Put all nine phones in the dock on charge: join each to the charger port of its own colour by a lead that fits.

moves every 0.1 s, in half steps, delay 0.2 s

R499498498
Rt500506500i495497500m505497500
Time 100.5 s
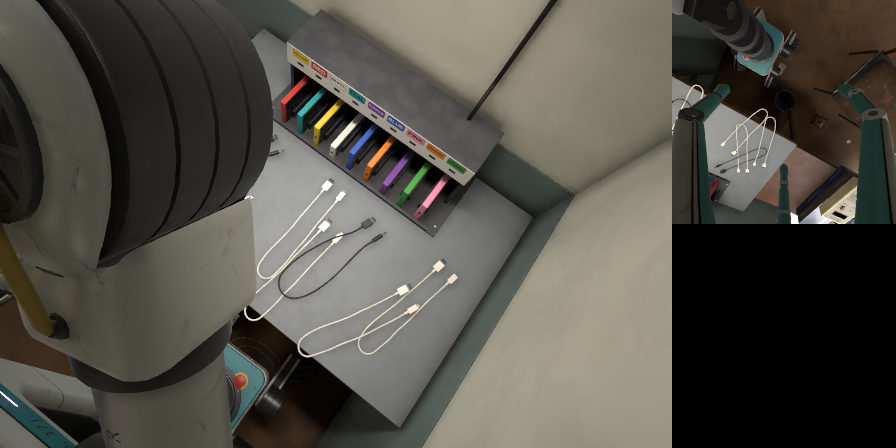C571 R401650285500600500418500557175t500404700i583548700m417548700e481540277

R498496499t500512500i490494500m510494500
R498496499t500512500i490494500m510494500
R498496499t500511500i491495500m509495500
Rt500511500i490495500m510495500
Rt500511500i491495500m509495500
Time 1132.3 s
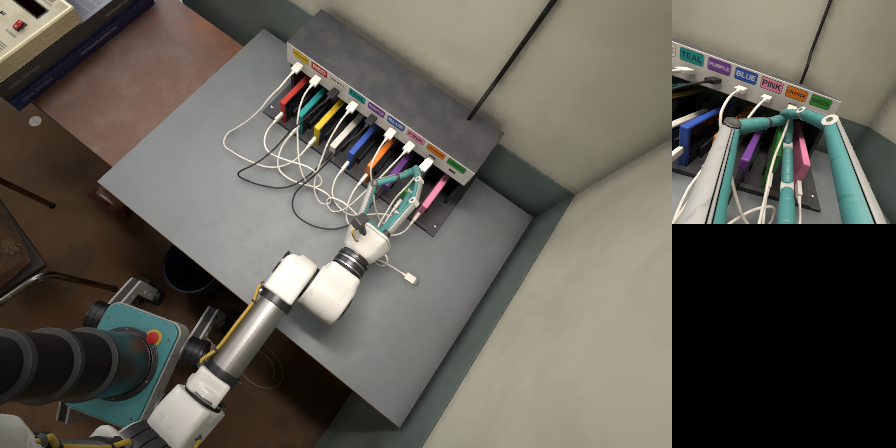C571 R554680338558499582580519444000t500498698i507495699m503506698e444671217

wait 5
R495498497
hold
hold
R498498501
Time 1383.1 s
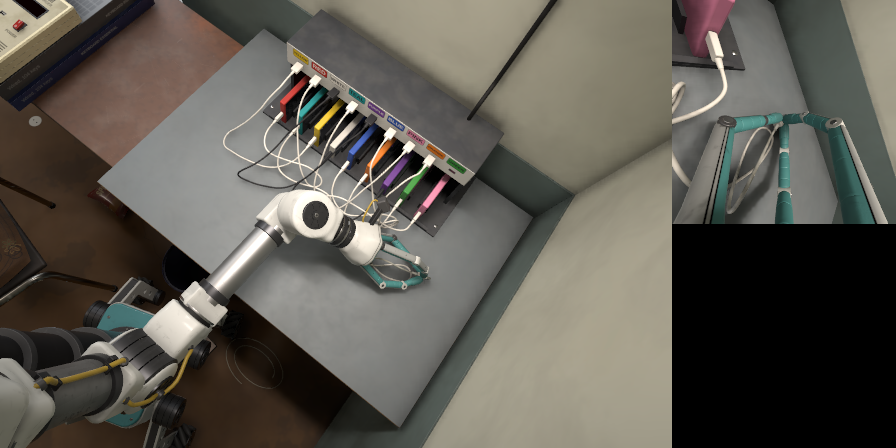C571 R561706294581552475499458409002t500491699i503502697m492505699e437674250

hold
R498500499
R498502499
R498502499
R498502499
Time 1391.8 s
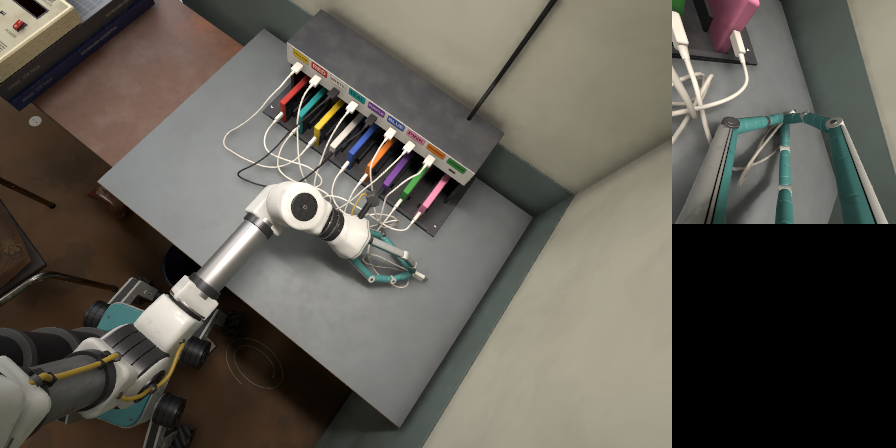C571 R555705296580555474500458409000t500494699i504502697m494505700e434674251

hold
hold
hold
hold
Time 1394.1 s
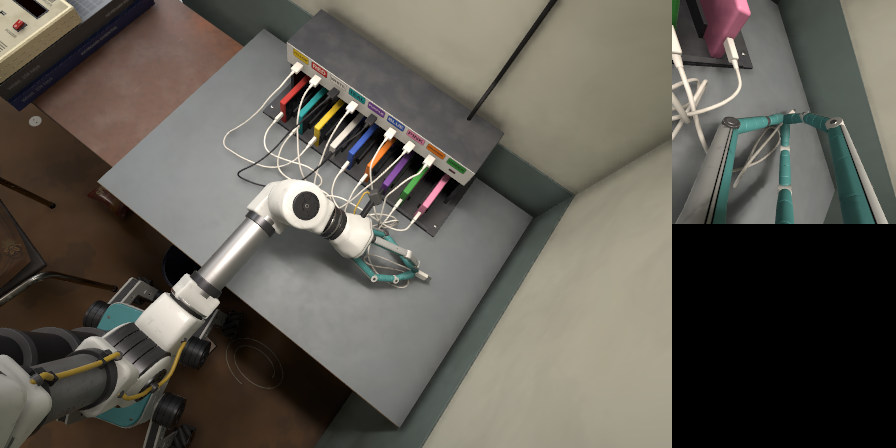C571 R556703296580555474500458409000t500494699i503502697m495505700e434674252

R498490499
hold
R498494499
hold
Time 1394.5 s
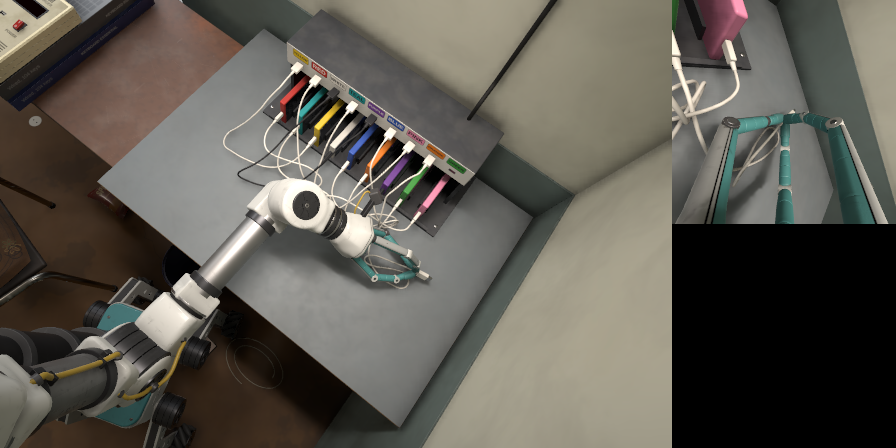C571 R556702296580555474500458409000t500494699i503502697m495505700e434674252

hold
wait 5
R497488497505496496500
R494478495509492495500
R494468493515490494500
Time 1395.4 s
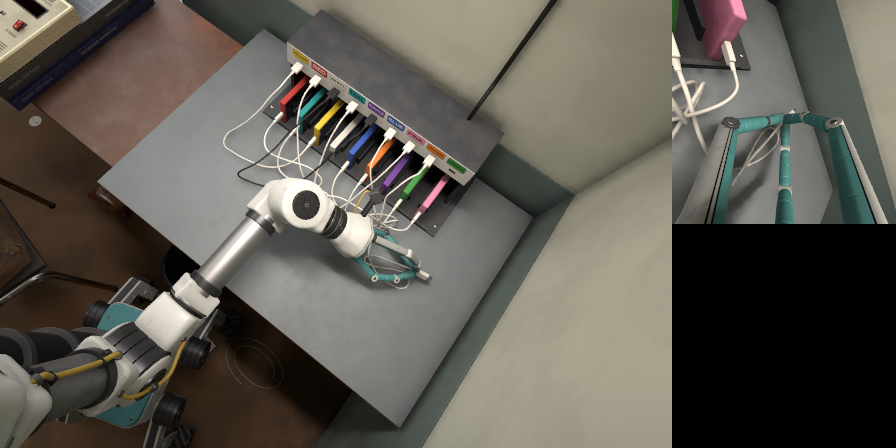C571 R556702296580555475500458409000t500494699i503502697m495505700e434674252

R494464493517488493500
R494466495519486492500e488504453
R494468495521486492500e489504449
R494470495522484491500
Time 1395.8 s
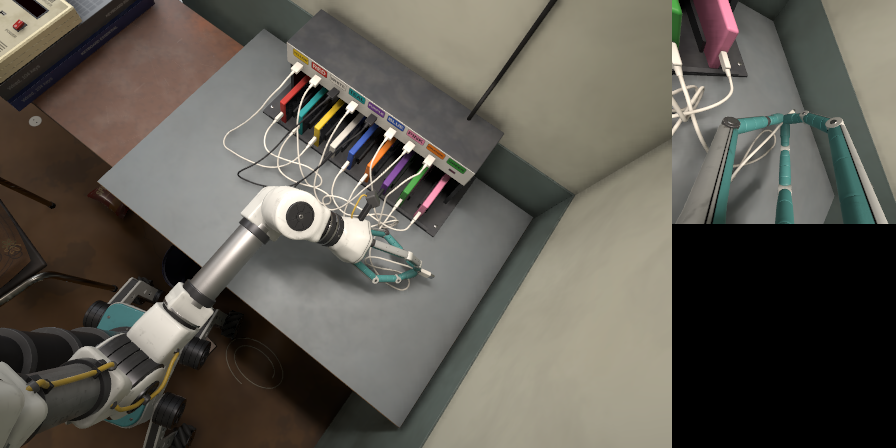C571 R555697296583553484504466406000t500494699i503502697m495505700e431675246

R496470495523484493500
R496472495525484493500
R497474497527484492500
R497476497527482492500
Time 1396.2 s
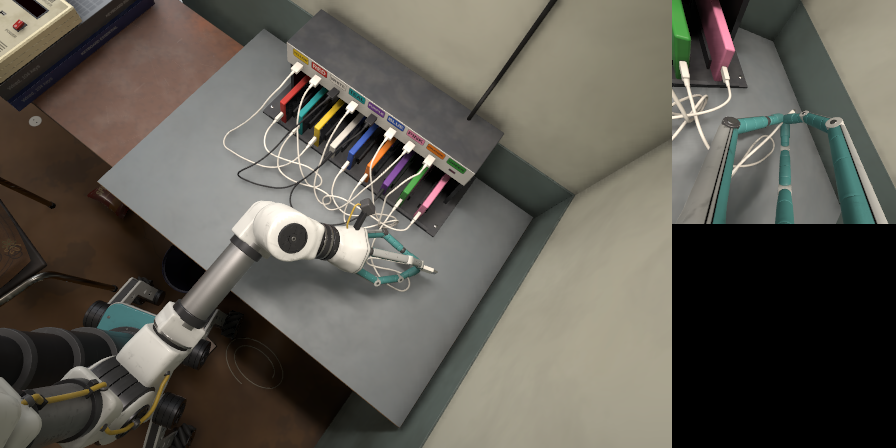C571 R555693296586551498511477403000t500494699i503502697m495505700e429675238

R499478496529482492500
R501478498529482492500
R499480498531482493500e496492437
R500480500531480493500
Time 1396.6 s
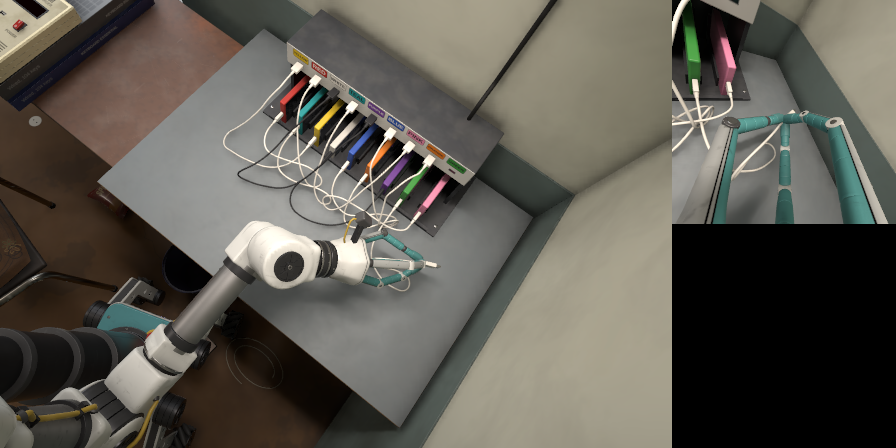C571 R556689297588546514520492402000t500494699i503502697m495505700e426675229

R501480498532480495500
R502482499534478494500
R502482499534478496500
R501482502535478498500m510492496
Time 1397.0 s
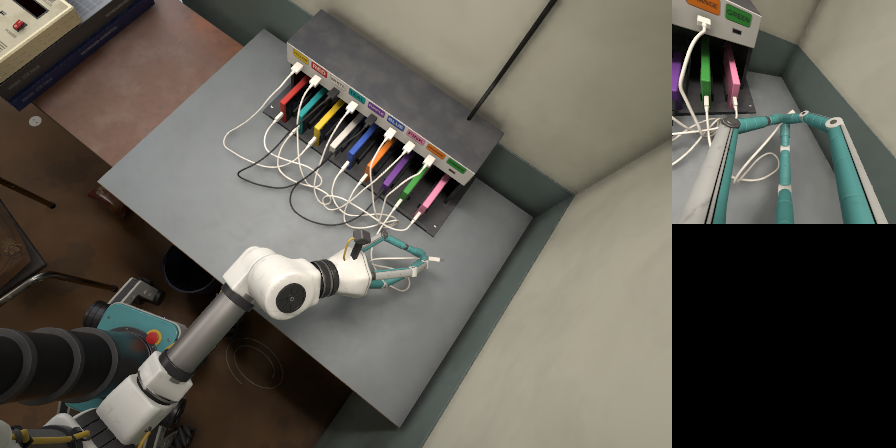C571 R556686298587540528529505404000t500494699i503502697m495505700e425674221

R502480501535476498500
R503480503534476501500
R503482503534476501500
R501482504534476502500
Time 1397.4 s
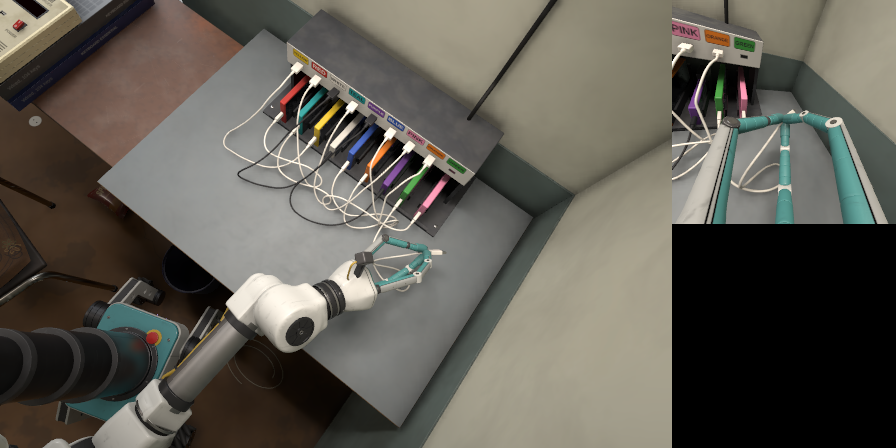C571 R556683300582531548542524413000t500494700i503501697m495505700e426671210

R502484506535476504500
R502482508535474506500
R502484508535474506500
R503486510533474507500
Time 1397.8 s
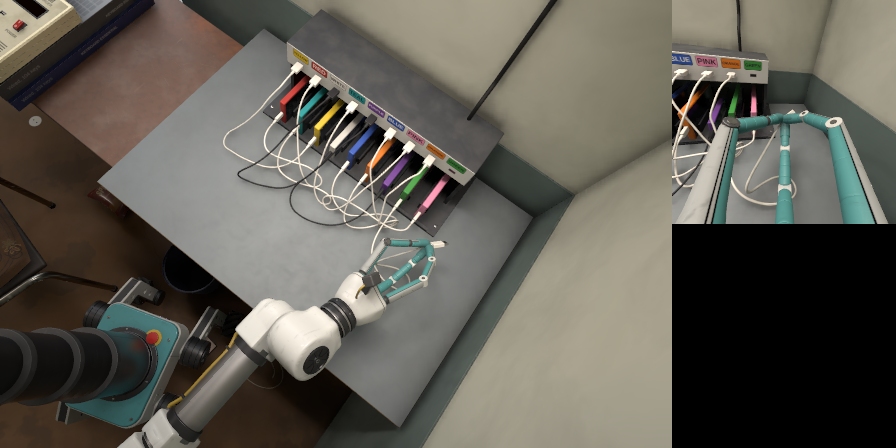C571 R557680302574521564552541425000t500494700i503501697m495505700e431667200

R503486512534476509500
R504488513533476511500
R504488513531474512500
R506492513529474514500e584454461
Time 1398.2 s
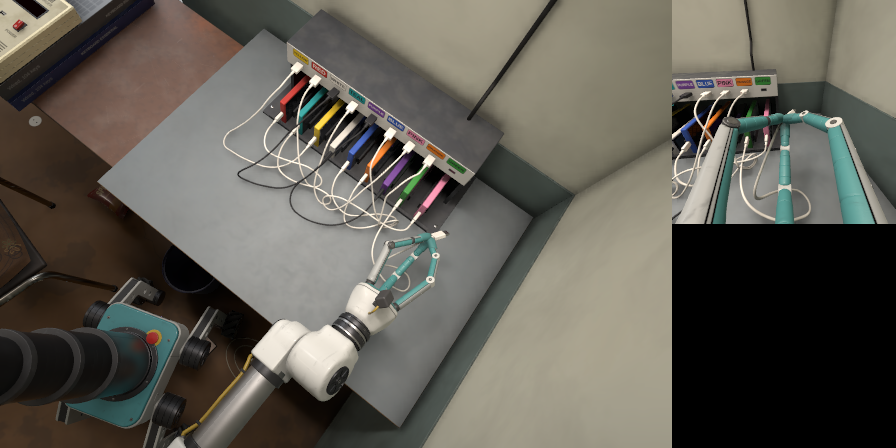C571 R557678304565512575559554440000t500494700i503501697m495505700e437663194

R506492515529474514500e590452465
R505494517530476516500e594448472
R506494519528476517500e600444479
R506496521526476517500e604440486
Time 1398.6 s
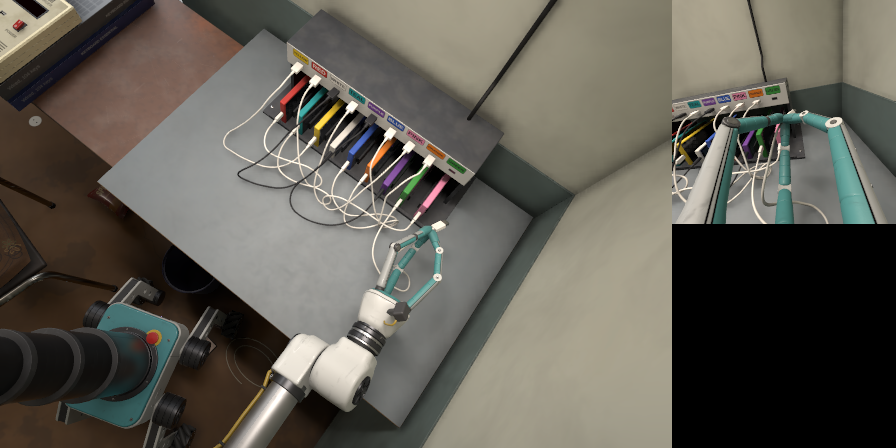C571 R557676308552502586562569461000t500494700i503501697m495505700e452655187

R506496521526476517500e607440496
R507496523524478518500e603444509
R505496526525478520500e599446519
R506496527522478519500e598446528
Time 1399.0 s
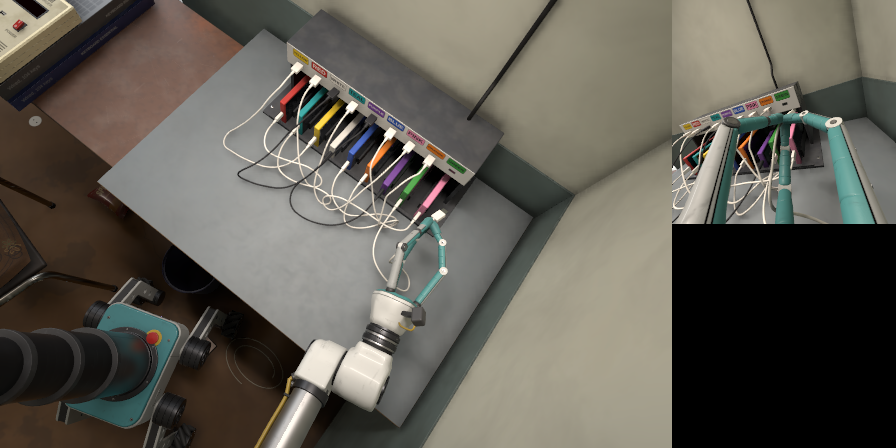C571 R557675311541494591559578478000t500494700i503501697m495505700e464649185

R506498527520480519500e596448536
R508498527518480518500e590452544
R510498526515482516500e575464551
R510498528515482514500e562474555
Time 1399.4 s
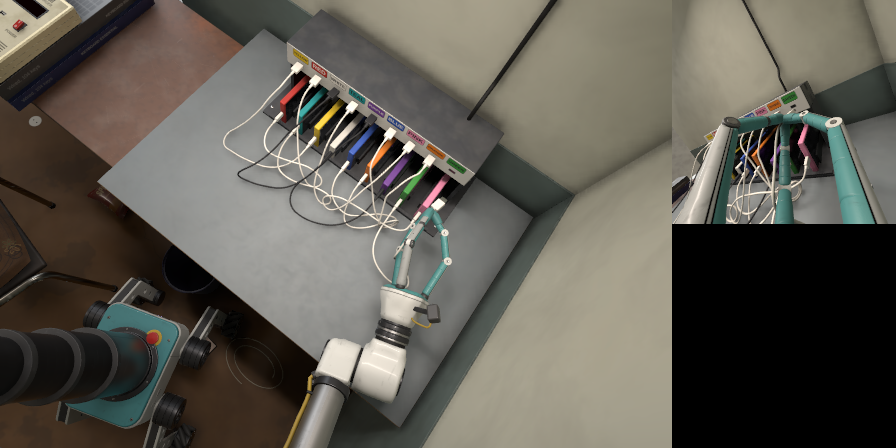C571 R558675316531485594551586497000t500494700i503501697m495505700e482639189

R510498528513484515500e554482557
R513498530510484514500e551484560
R515498531510486512500e546488564
R515500535507486510500e550482571
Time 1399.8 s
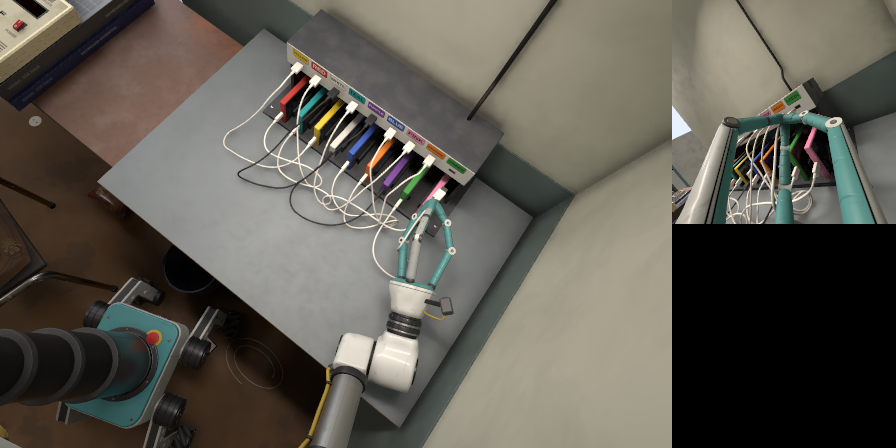C571 R560675321523480595544590509000t500494700i503501697m495505700e491635197

R516500533507488508500e553474574
R513498523e542476557
Re525484534
hold
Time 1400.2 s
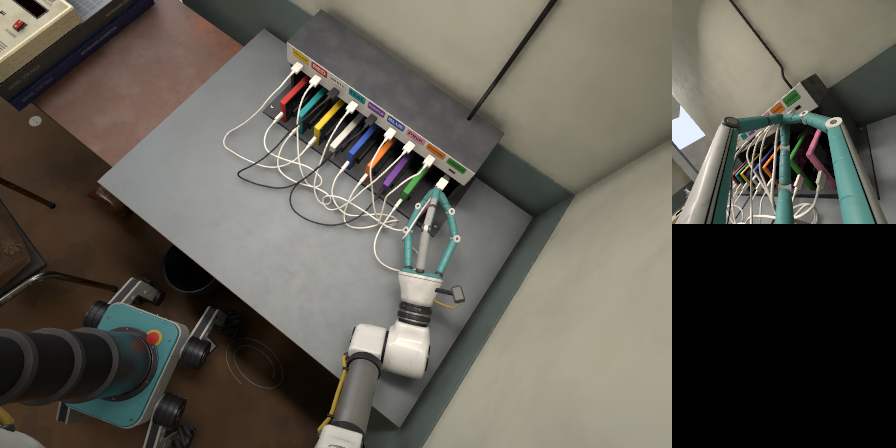C571 R562675326518477596538591515000t500494700i503501697m495505700e499632207

hold
hold
hold
hold
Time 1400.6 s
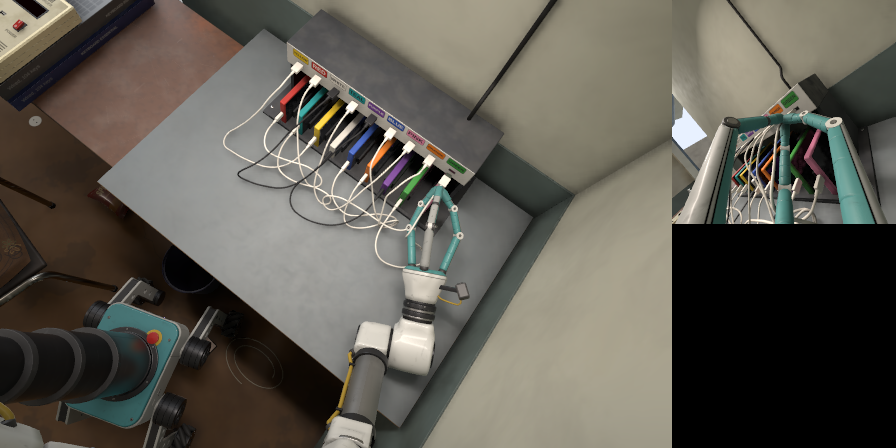C571 R563676327517477596538591515000t500494700i503501697m495505700e501630209

hold
R495494497
hold
R495492497
R496494499
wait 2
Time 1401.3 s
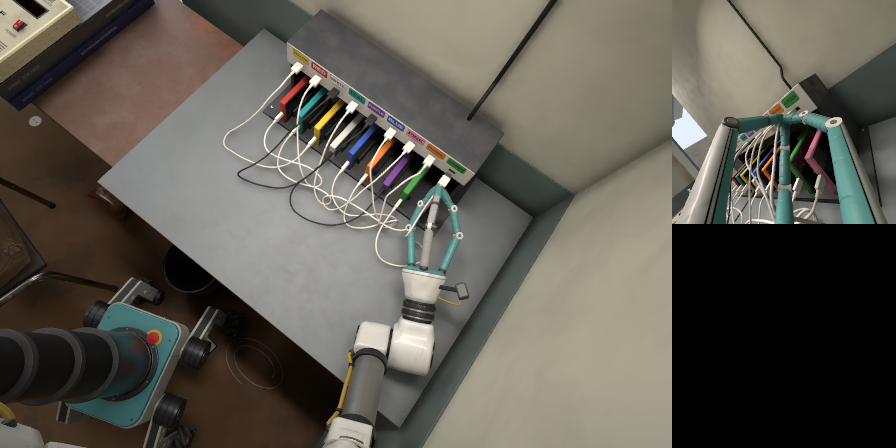C571 R563675327517477596538591515000t500494700i503501697m495505700e501630208

hold
R500496500499500496500
R503498503496502493500
R506498505
R504498507
R504498505
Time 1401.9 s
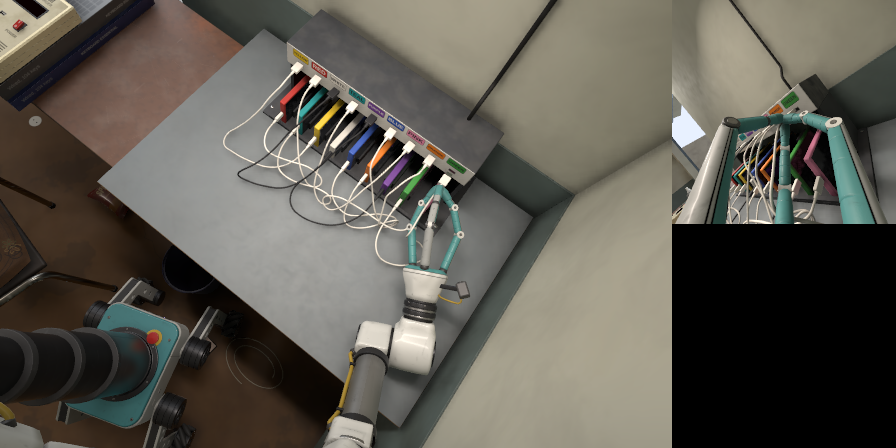C571 R563675327517477596540591514000t500494700i503501697m495505700e501630209

R502498506
hold
hold
hold
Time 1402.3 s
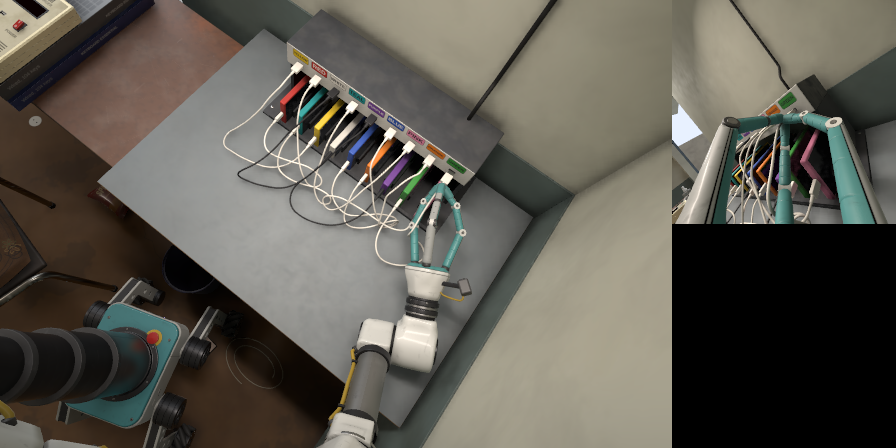C571 R565676328517478596541590513000t500494700i503501697m495505700e501631210

R498496501
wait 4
R499496502
hold
Rm511492495
Rt500509497i495498499m512491495
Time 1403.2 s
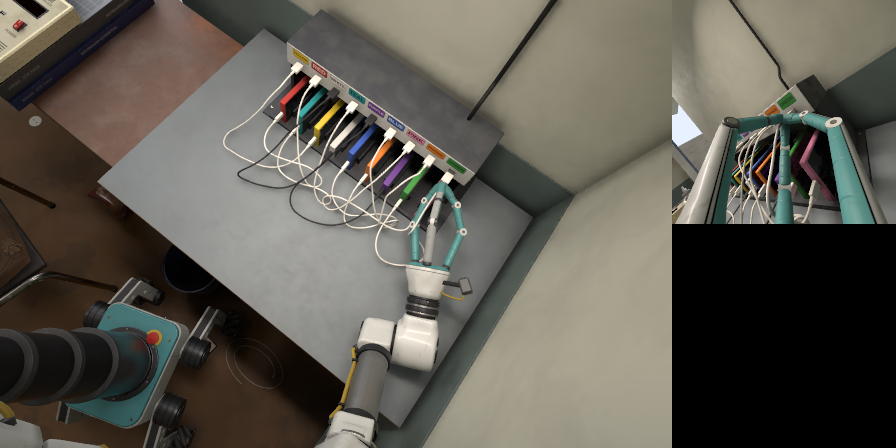C571 R565676329517478596541590513000t500494700i503501697m495505700e501631210

Rt500510496i494497498m514490494
hold
Rt500508497i497499499m511492495
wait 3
R496496499
hold
R493496498
hold
R496496499
hold
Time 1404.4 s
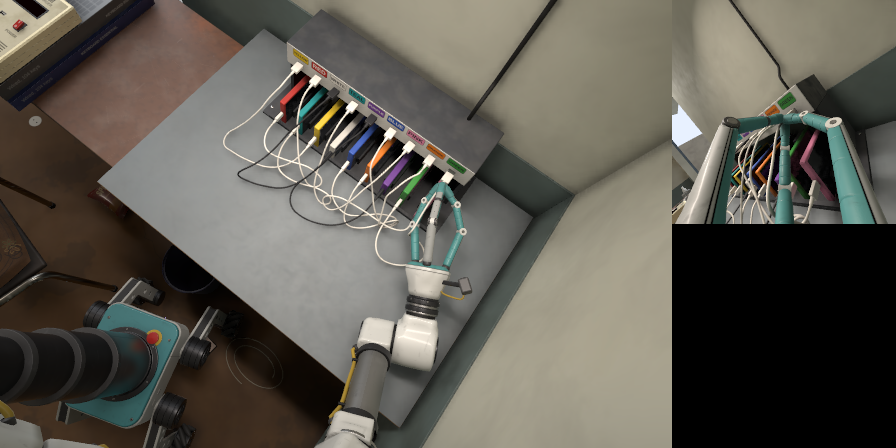C571 R565676329517478596541590513000t500495699i503501697m495505700e501631210

hold
R498496501
R499496502
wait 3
R499496502501500502500e506500513
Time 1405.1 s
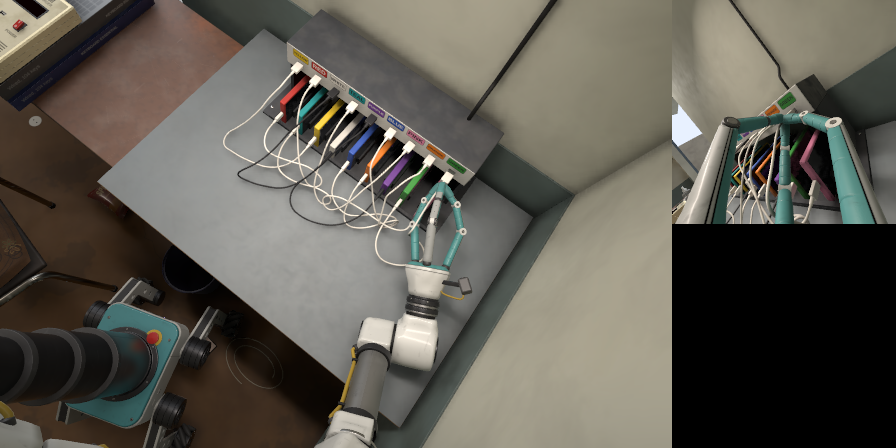C571 R565676329517478596541590513000t500494699i503501697m495505700e501631210

R499496502504500505500e508498519
R499496504
R499494502503500503500
R499494502
hold
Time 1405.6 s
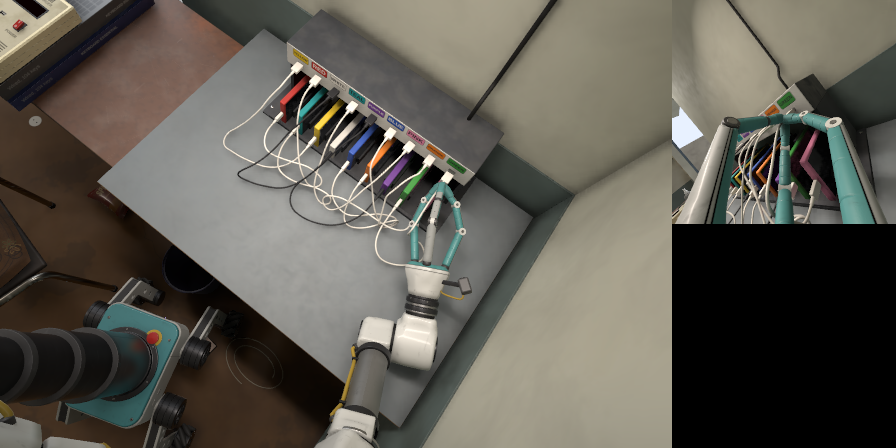C571 R565676329518477596539591514000t500494699i503501697m495505700e502630212

hold
R499494502496500493500
R501492502492500488500
R501492502492500488500
hold
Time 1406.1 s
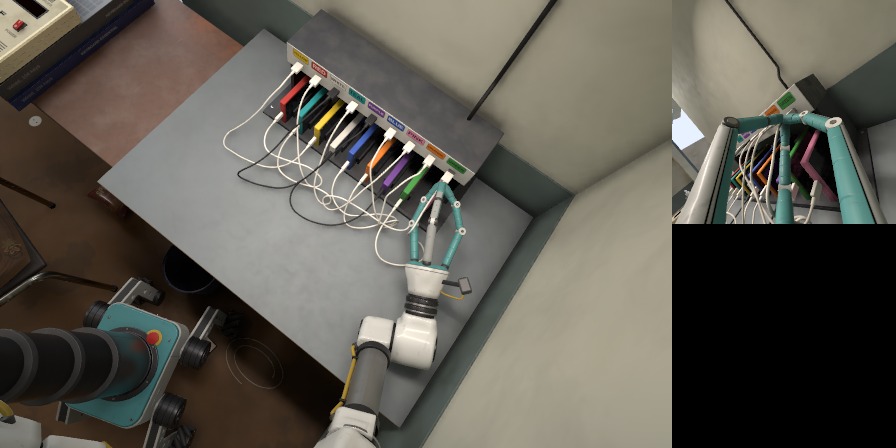C571 R565676329517478596540591514000t500494699i503501697m495505700e502630212

R499494502497500497500
hold
hold
hold
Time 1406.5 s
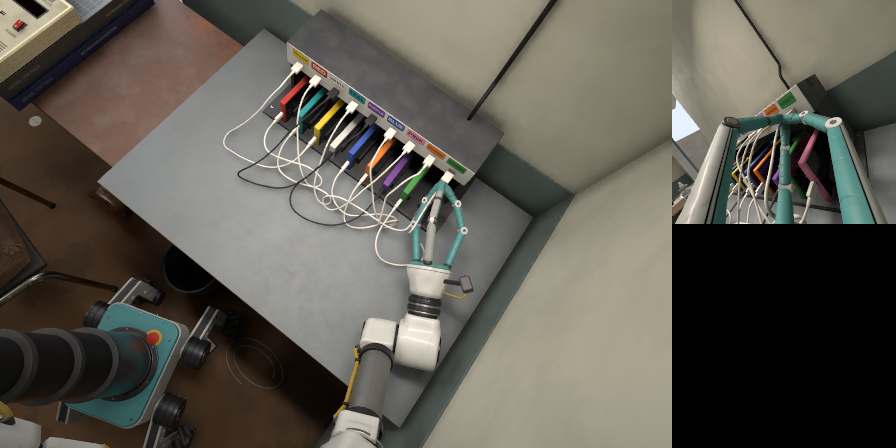C571 R565676329516480597543589511000t500494699i503501697m495505700e503628211

R499496504504500505500
R499498504507500508500
R500498506507500508500
Ri495498498m512491495
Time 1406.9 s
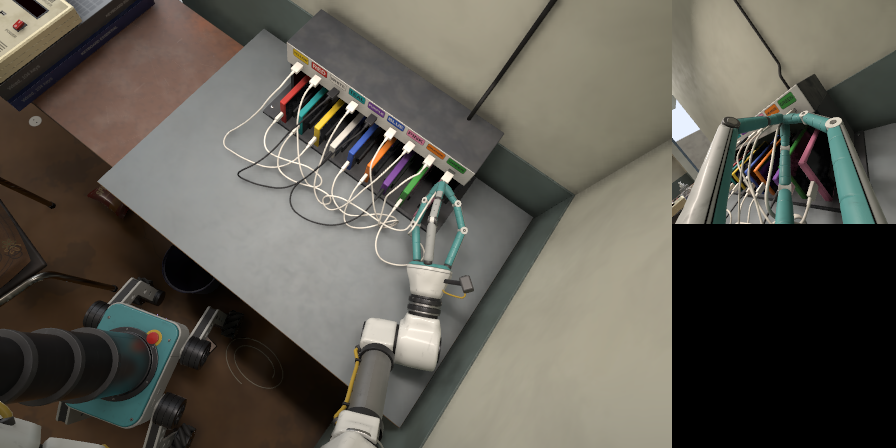C571 R565676329517479596542590513000t500494699i503501697m495505700e503629211

R499494504t500510496i494497498m513490494
Rt500511496i493496497m514489493
Rt500512496i491496497m516489493
Rt500510497i494497498m513490494
Rt500508497i497499499m510492495
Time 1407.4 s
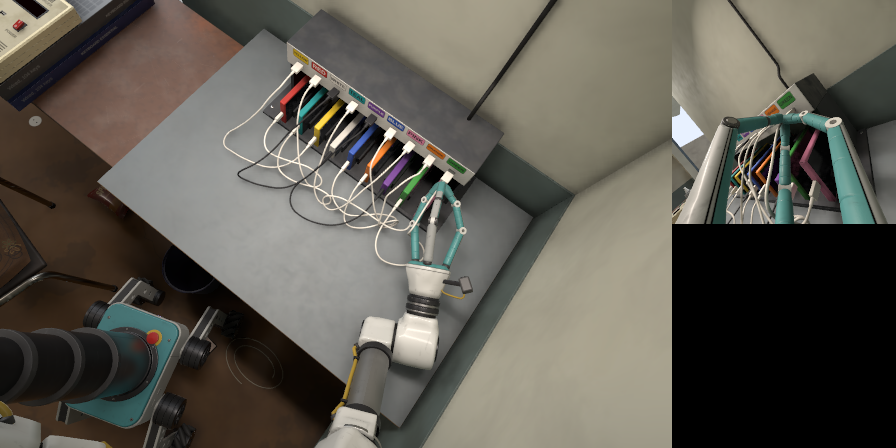C571 R565676329517478596539591514000t500494699i503501697m495505700e502630212

hold
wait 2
R501492504501502502500
hold
hold
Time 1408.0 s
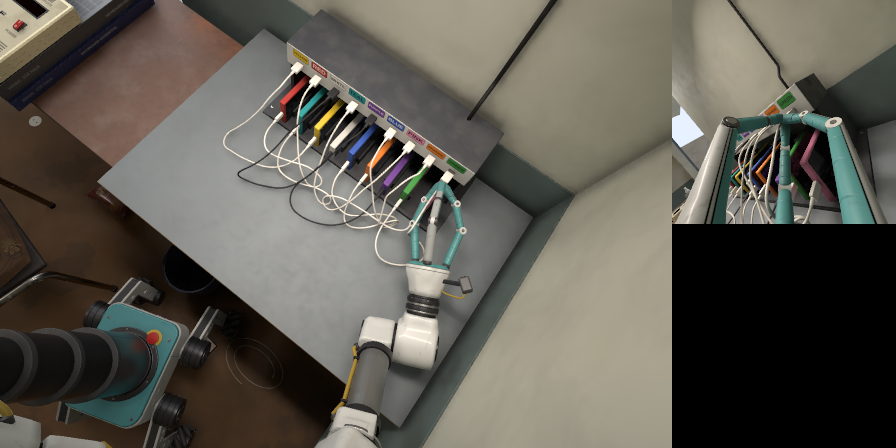C571 R565676329517478596539591514000t500494699i503501697m495505700e502630212

Rt500509497i495498498m512490495
Rt500511496i493497497m514490494
Rt500512496i492496497m515489493
hold
Rt500508498i497499500m510492496
R497492505498508501500
R495492506495514504500
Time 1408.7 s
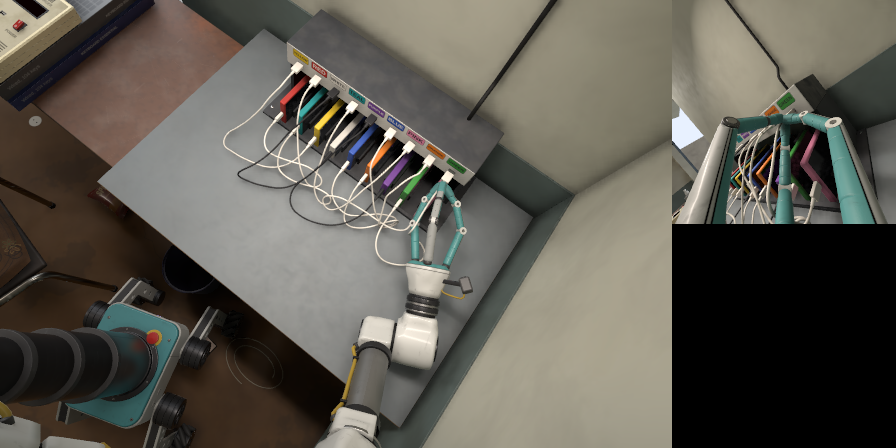C571 R565676329518478596539591514000t500494699i503501697m495505700e502630212

R495492506493514504500t500509497i496498499m511491495
Rt500510496i495498498m513490494
Rt500511496i493497497m514489494
Rt500508497i497499499m511492496
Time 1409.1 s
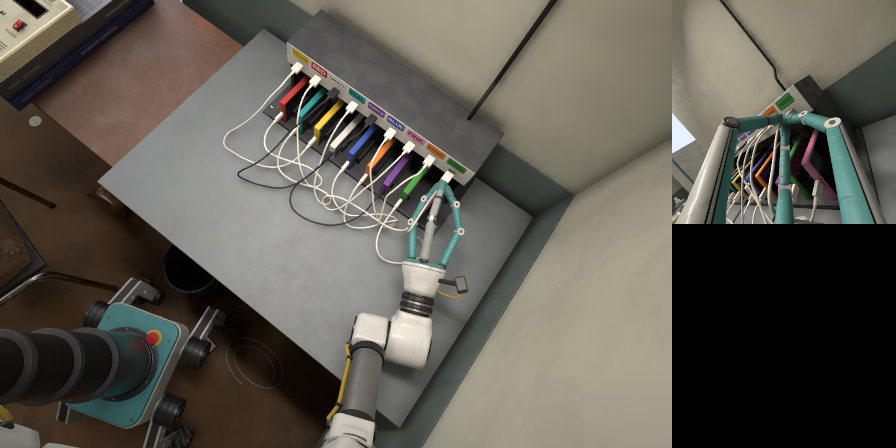C571 R565676329524481595538592509000t500494700i502501697m495505700e502628208

hold
hold
R499494502496508501500
R497492503493516504500
Rt500510496i495498498m512491494
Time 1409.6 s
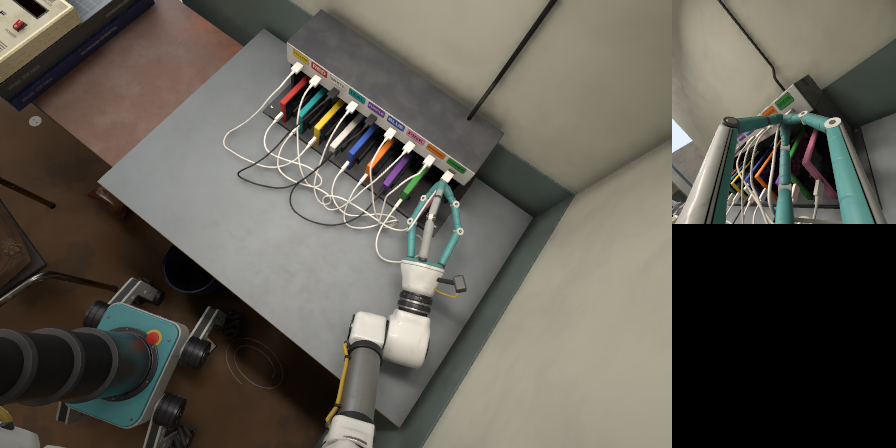C571 R565676329525481595537592509000t500494700i503501697m495505700e502628208

Rt500511496i494497497m513490493
Rt500508497i497499499m510491495
hold
R499494504
